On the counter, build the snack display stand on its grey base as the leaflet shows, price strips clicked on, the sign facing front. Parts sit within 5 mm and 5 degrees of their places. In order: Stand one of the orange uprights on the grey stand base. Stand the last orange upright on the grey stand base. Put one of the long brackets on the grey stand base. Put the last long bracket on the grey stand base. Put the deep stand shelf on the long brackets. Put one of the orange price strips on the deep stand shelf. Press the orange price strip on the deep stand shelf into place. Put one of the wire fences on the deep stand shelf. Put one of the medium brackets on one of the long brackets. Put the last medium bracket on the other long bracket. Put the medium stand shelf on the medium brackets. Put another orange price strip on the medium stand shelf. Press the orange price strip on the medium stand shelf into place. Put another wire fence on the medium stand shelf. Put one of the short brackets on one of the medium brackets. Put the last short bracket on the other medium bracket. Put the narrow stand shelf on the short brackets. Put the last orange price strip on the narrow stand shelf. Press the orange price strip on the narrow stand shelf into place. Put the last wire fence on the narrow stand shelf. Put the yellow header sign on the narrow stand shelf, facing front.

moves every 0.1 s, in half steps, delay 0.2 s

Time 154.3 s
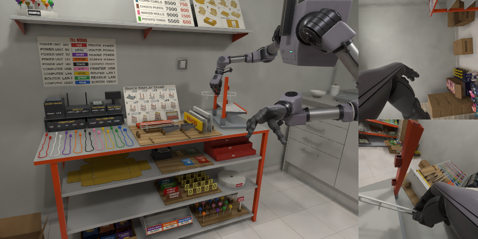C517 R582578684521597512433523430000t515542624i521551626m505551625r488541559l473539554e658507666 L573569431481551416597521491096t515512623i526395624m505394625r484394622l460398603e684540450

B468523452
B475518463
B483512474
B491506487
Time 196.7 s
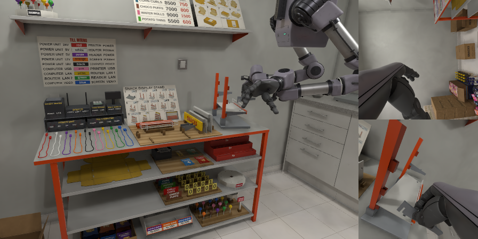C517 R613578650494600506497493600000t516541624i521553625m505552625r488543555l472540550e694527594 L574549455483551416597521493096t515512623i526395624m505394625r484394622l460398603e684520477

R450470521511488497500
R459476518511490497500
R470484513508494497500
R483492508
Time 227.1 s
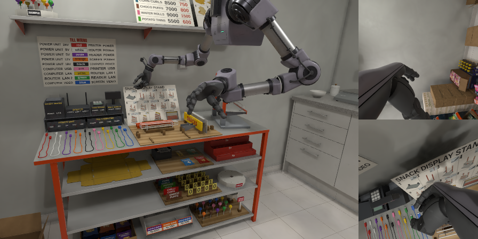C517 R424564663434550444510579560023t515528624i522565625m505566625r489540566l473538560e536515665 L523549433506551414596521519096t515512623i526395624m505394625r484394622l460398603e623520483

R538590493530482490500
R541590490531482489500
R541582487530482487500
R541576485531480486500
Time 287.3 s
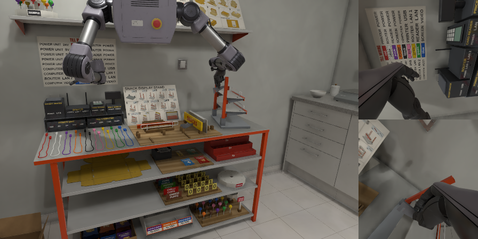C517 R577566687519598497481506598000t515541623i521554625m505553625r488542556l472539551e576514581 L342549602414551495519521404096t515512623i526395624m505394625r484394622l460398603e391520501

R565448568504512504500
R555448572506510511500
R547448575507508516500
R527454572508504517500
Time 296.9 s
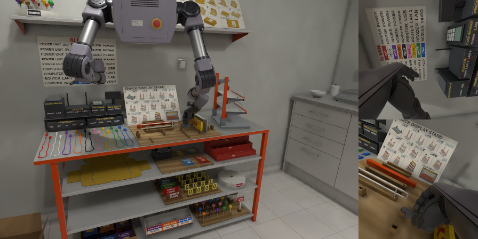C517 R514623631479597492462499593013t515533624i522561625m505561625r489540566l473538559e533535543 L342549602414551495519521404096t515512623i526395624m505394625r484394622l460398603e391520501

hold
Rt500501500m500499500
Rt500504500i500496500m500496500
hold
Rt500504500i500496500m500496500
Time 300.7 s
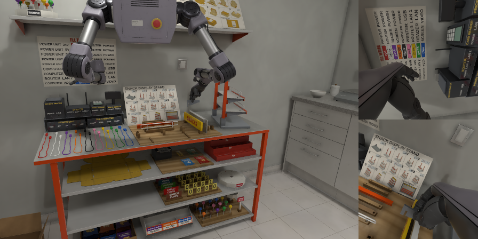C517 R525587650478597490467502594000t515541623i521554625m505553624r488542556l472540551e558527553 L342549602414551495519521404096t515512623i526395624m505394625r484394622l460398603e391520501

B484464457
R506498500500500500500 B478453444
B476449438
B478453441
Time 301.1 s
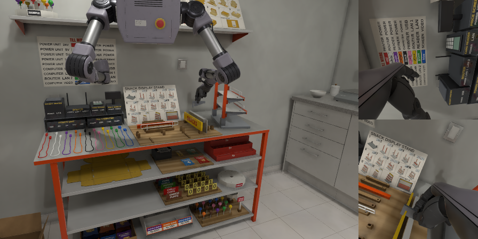C517 R538587643477597491473503596000t515541623i521554625m505553624r488542556l472540551e565527544 L352549607414551500512521403096t515512623i526395624m505394625r484394622l460398603e396520503

B481460450
B487472465
B494487483
hold
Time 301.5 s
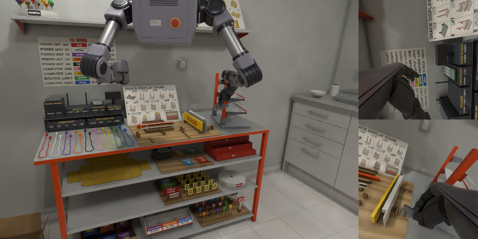C517 R572586620476597495490503599000t515541623i521554625m505553624r488542556l472540551e582527518 L384549616415551515496521402096t515512623i526395624m505394625r484394622l460398603e408520507

hold
hold
hold
Rt508539475i498476487r500501500
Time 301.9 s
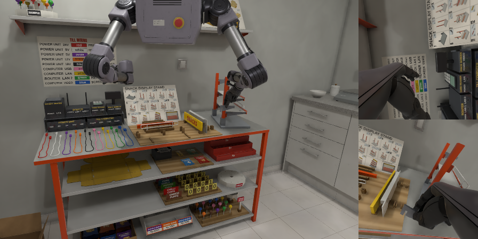C517 R577587616476597496493502600000t515541623i521554625m505553624r488542556l472540551e584527514 L388549618416551517493521403096t515512623i526395624m505394625r484394622l460398603e410520507

hold
hold
R508490511
R517478523503498500500
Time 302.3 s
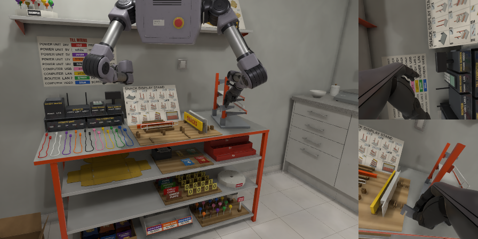C517 R577587616476597496493503600000t515541623i521554625m505553624r488543556l472540551e584527514 L388549617416551517493521403096t515512623i526395624m505394625r484394622l460398603e410520507

R527464535504496499500
R535456541504496499500
R544446550504494496500
R548442554503494494500
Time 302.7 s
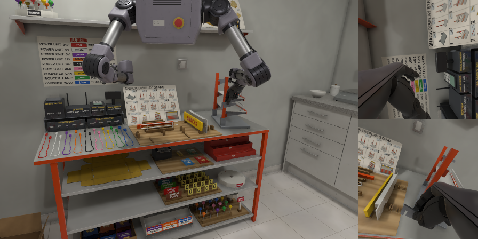C517 R581581621476597497491501600000t515541623i521554625m505553624r488543556l472540551e589526517 L388549617416551517493521403096t515512623i526395624m505394625r484394622l460398603e410520507

R548438557503496494500
R544436558503498494500
R541432561503498494500
R535432561504500496500
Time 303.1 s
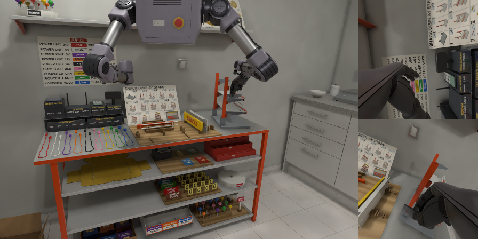C517 R591569633480598499487499599000t515541623i521554625m505553624r488543556l472540551e600521527 L388549617416551517493521403096t515512623i526395624m505394625r484394622l460398603e410520507

R530432561504502499500
R520436559504502501500
R511442557506500503500
R503454548506500506500
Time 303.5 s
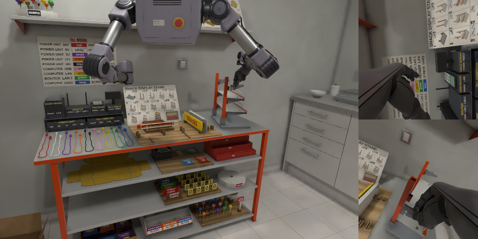C517 R598555646482598501488497599000t515541623i521554625m505553624r488543556l472540551e606518538 L388549617416551517493521403096t515512623i526395624m505394625r484394622l460398603e410520507

R497466540506500506500
R496480530504500504500
R497490517
hold
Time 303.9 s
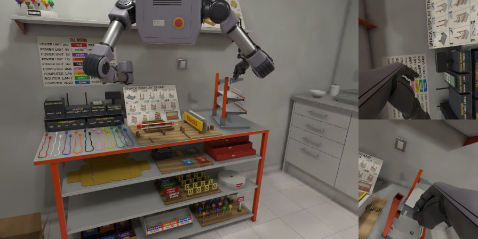C517 R598546655478597505488492599000t515541623i521554625m505553624r488543556l472540551e605520549 L388549617416551517493521403096t515512623i526395624m505394625r484394622l460398603e410520507

hold
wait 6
Rt508539477m500480488
hold
hold
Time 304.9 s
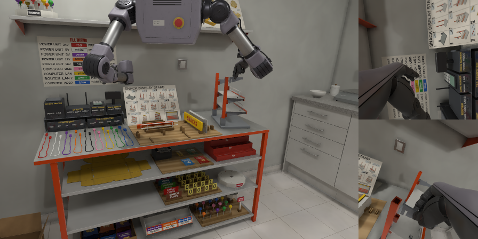C517 R598545657478597505488492599000t515541623i521554625m505553624r488543556l472540551e604520552 L388549617416551517493521403096t515512623i526395624m505394625r484394622l460398603e410520507

R492510500
R483522500501498501500
R483526500
R492520500
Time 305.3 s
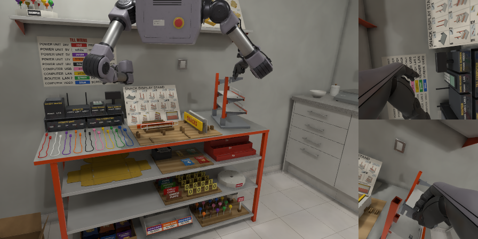C517 R597546657478597505488492599000t516541623i521554625m505553624r488543556l472540551e603521552 L389549617416551517493521403096t515512623i526395624m505394625r484394622l460398603e410520507

R497518500
R499522499
R499524499
R500526500
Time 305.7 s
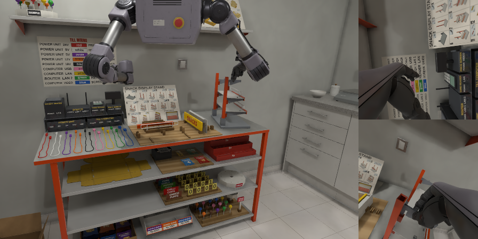C517 R595551657477597506487491599000t516541623i521554625m505553624r488543556l472540551e600524551 L389549617416551517493521403096t515512623i526395624m505394625r484394622l460398603e410520507

R499526501
R497524500
R499516499
hold
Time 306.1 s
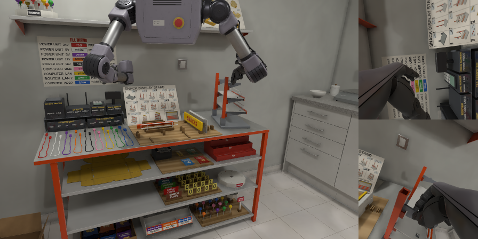C517 R595556657477597506487491599000t516541623i521554625m505553624r488543556l472540551e597526551 L388549617416551517493521403096t515512623i526395624m505394625r484394622l460398603e410520507

R499504499500500500500
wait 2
Rt503521490i499487494m500490494
Rt500499500i500499500m500499500
Ri500501500m500501500
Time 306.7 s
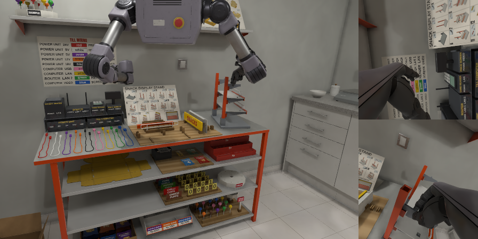C517 R595558656477597506487491599000t516541623i521554625m505553624r488543556l472540551e597527551 L389549618416551517493521403096t515512623i526395624m505394625r484394622l460398603e410520507

hold
Rt500501500i500501500m500501500
Rt500500499i500501500m500501500
Rt500496500i500505500m500505500
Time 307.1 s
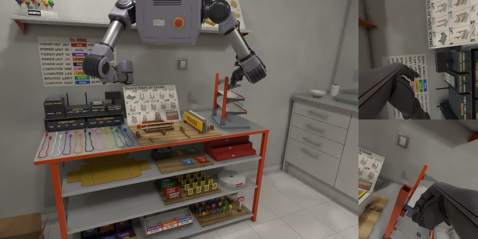C517 R595558656477597506487491599002t515538624i521556625m505554625r488543556l472540551e596527551 L388549617416551517493521403096t515512623i526395624m505394625r484394622l460398603e410520507

Rt500493500i501508500m500508500r500498504l500499504
Ri501506500r500499505l501498505
Ri500502500m500503500r500499505l501498506
Rr500499505l500499504
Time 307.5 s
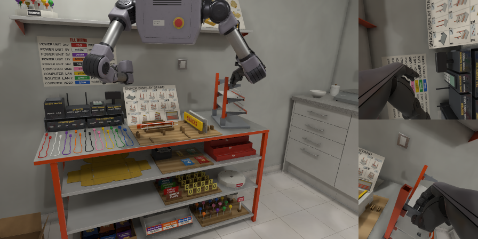C517 R595558656477597506487491599013t515533624i522562625m505561625r488542558l472539553e596527551 L388549617416551517493521403096t515512623i526395624m505394625r484394622l460398603e410520507

Rr500499504l500499503
Rr500499504
Rl500500501
hold
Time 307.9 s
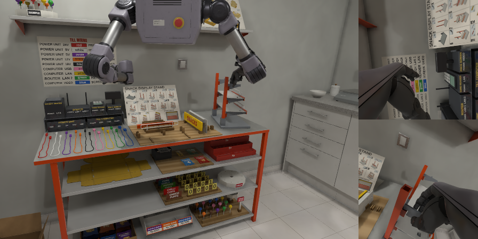C517 R595558656477597506487491599016t515531624i522562625m505562625r489541564l473537559e596527551 L388549617416551517493521403096t515512623i526395624m505394625r484394622l460398603e410520507

R504490501
R507472501
R511450503
R510436501500498500500
R497426503504490499500
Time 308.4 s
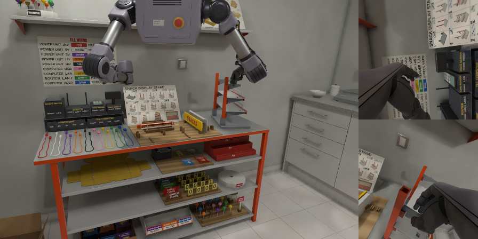C517 R595556657477597506487491599016t515531624i522562625m505562625r489540566l473538559e598526551 L388549617416551517493521403096t515512623i526395624m505394625r484394622l460398603e410520507

R475418503507480496500
R449426500508472494500t500496500i500505500m500505500
R434450496508466494500t500494500i501506500m500506500
R422474487507462496500
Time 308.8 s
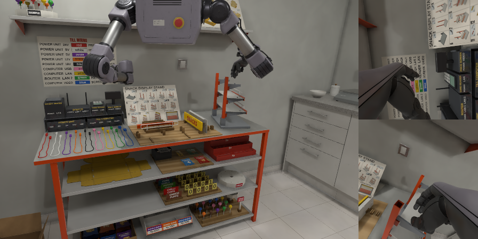C517 R594541657478597507480489597016t515531624i522562625m505562625r489540566l473538559e605519552 L388549617416551517493521403096t515512623i526395624m505394625r484394622l460398603e410520507

R418494480504462496500
R425508473501464496500
R432518469499468496500
R445520467497474497500
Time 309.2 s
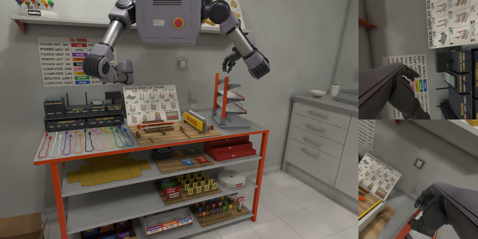C517 R579534654481598507456485588027t515526624i522568625m505568625r489540566l473538559e601522556 L389549617416551517493521403096t515512623i526395624m505394625r484394622l460398603e410520507

R459518470496480499500
R476514479497486500500
hold
hold
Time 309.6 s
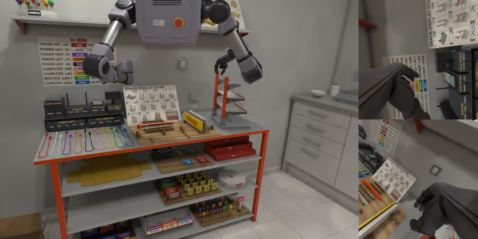C517 R568538647482598502439488578028t515525624i522568625m505568625r489540566l473538559e593528556 L388549617416551517493521403096t515512623i526395624m505394625r484394622l460398603e410520507

hold
R500500500
B504499505
B514494518
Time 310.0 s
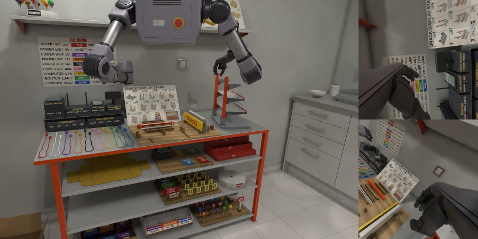C517 R566538646482598501436488576028t515525624i522568625m505568625r489540566l473538559e593529556 L388549617416551517493521403096t515512623i526395624m505394625r484394622l460398603e410520507

B529488535
B543483550
B551481560
B553481563
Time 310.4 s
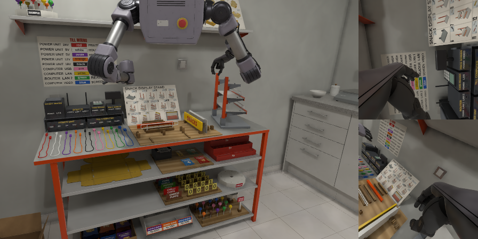C517 R563539658482598500432488572028t515525624i522568625m505568625r489540566l473538559e595529566 L388549618415552512499521402096t515512623i526395624m505394625r484394622l460398603e415520509

B548482558
B538485546
B522491527
hold
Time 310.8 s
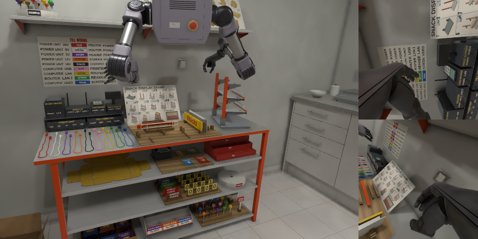C517 R553538690483598497420488559028t515525624i522568625m505568625r489540566l473538559e600529604 L387549620414552497516521404096t515512623i526395624m505394625r484394622l460398603e432520517

hold
hold
hold
hold
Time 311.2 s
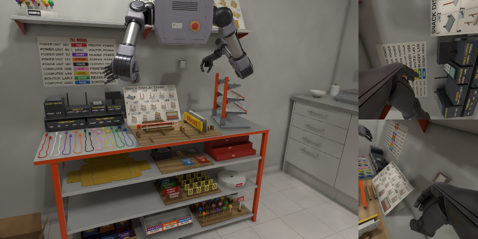C517 R550539695483598496418488557028t515525624i522568625m505568625r489540566l473538559e600529615 L386549619414551494519521404096t515512623i526395624m505394625r484394622l460398603e437520519

hold
R494514492501494499500
R487532482503486497500
R476552470503478497500
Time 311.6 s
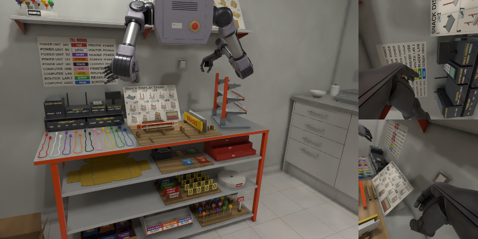C517 R550539695483598496418488556028t515525624i522568625m505568625r489540566l473538559e600529614 L386549620414551494519521404096t515512623i526395624m505394625r484394622l460398603e436520519

R468564467501472499500
R460580466499468501500
R460588469497466503500
R466594463499462504500
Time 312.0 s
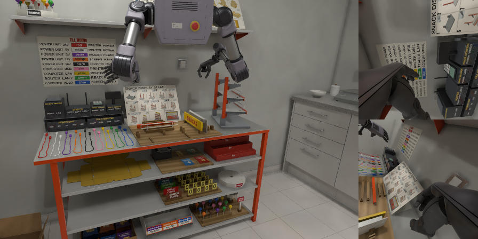C517 R545550689485599495410488541028t515525624i522568625m505568625r489540566l473538559e592534610 L386549620414551494519521404096t515512623i526395624m505394625r484394622l460398603e437520519

R475594458501462501500
R482592448503464500500
R485590442506464500500
R486584438507462501500
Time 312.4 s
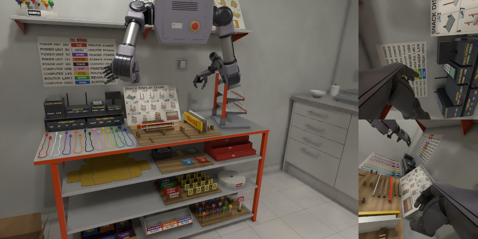C517 R539570680485598491402486516028t515525624i522568625m505568625r489540566l473538559e579540606 L386549620414551494519521404096t515512623i526395624m505394625r484394622l460398603e437520519

R486582429507462501500
R486576426507464504500
R489570426507466504500
R490562431507468504500
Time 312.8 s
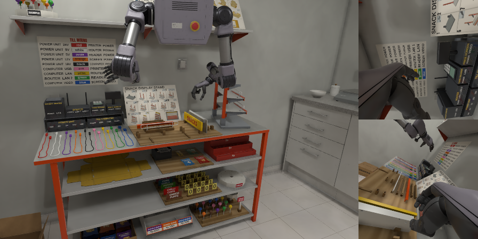C517 R536588666486599491402485489028t515525624i522568625m505568625r489540566l473538559e571543598 L386549620414551494519521404096t515512623i526395624m505394625r484394622l460398603e437520519

R490552436506472506500
R493536453504480504500
R496528465504486504500
R499514482
